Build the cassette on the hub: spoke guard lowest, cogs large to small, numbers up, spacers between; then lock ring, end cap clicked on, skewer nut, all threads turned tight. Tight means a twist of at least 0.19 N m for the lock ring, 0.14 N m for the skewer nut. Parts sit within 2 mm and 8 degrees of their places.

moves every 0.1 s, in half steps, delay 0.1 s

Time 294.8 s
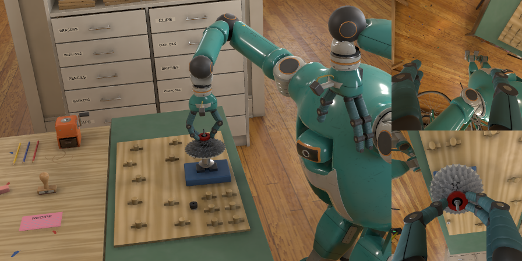C528 R491729677498600501401498511030t500476645i512524646m488523646e515665747 L568654535500600500458500591126t500575645i512426647m488426647e635630528

R498496498500614500500
R498496498498614500500
R498496500498610500500t500519493i500484495m500485495
R498496500500588500500t500507498i500494499m500495499
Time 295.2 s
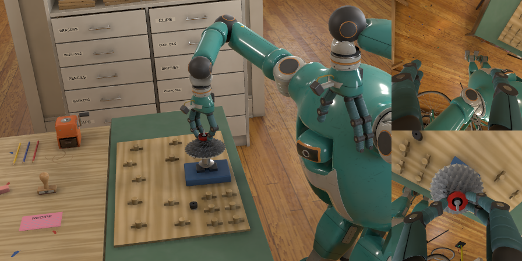C528 R491729677499600502444498583030t500476645i512524646m488523646e514666746 L568654535500600500458500591126t500575645i512426647m488426647e635630528

R498498500500560500500t500499500i500501500m500501500
R498498500500530500500t500498500i500502500m500502500
R498498500500510500500t500497500i500503500m500503500
Rt500497500i500503500m500503500
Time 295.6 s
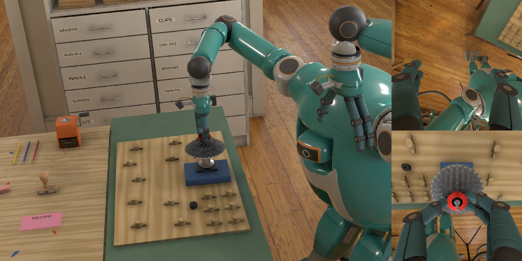C528 R491729677500600502488498599035t500474645i512526647m488525646e514666746 L568654535500600500458500591126t500575645i512426647m488426647e635630528

hold
R502500500500490500500
R504500501500450500500i500501500m500501500
R504500501500406500500t500499500i500501500m500501500
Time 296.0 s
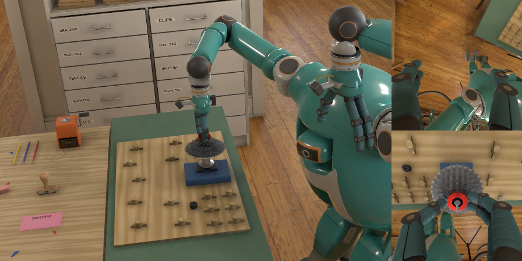C528 R491729677500600502486498599040t500471645i512528647m488528647e514666746 L568654535500600500458500591126t500575645i512426647m488426647e635630528

R502500500500386500500m500501500
R502500502500382500500t500499500m500501500
R502500502500382500500m500501500
R500500502500384502500
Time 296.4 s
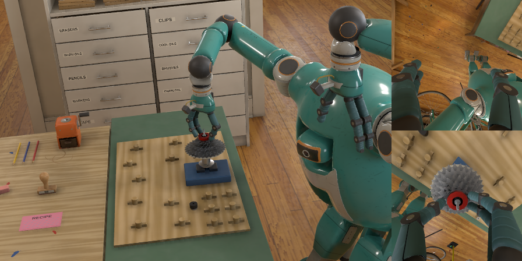C528 R491729677499600501420498559042t500470645i512529647m488528647e515666747 L568654535500600500458500591126t500575645i512426647m488426647e635630528

R500500502500382502500
R500500502500382500500
R500500502500382500500
R498500502500382500500
